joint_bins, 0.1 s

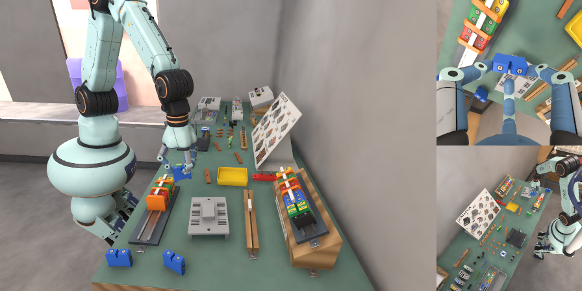R joints 44 17 112 10 45 -48, 313 -297 977, 3 2 -100, 100 -5 2, 39, tips 0 -37 146, 25 24 146, -10 6 141. Torso joints 272. Base. Camera 369 -856 1328, 8 90 -44, 100 -8 1

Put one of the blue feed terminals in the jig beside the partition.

140 127 132 130 126 140 61 128 126 128 131 128 129 126 129 128 128 128 128 128
